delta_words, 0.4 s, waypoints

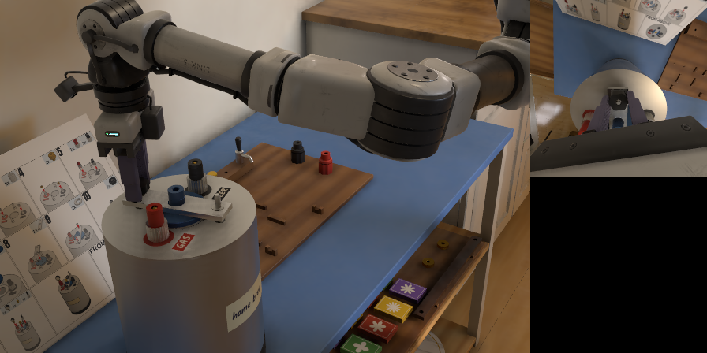R -197 480 809, 0 100 0, 13 0 99, 30. Base. Camera 776, -2 51 86, 100 5 0

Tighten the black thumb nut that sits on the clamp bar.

R right 0 ccw 1 open 11 B500500500
